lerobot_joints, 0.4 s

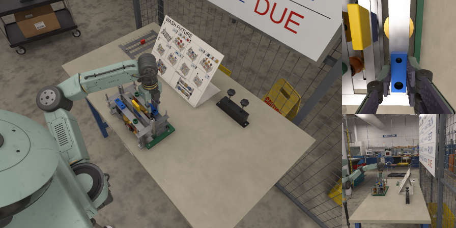R joints -84 106 72 109 -111 -101 61, 618 196 132, 0 0 -100, 100 0 0, 21. Torso joints 610. Base. Camera 281 -343 958, 37 45 -81, 77 -64 0
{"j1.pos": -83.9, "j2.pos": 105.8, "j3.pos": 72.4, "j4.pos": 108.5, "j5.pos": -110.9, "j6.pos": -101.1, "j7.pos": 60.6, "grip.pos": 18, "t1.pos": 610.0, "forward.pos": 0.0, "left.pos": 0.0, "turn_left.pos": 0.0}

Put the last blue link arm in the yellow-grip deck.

{"j1.pos": -83.9, "j2.pos": 105.2, "j3.pos": 72.9, "j4.pos": 109.1, "j5.pos": -110.2, "j6.pos": -100.7, "j7.pos": 60.5, "grip.pos": 10, "t1.pos": 610.0, "forward.pos": 0.0, "left.pos": 0.0, "turn_left.pos": 0.0}
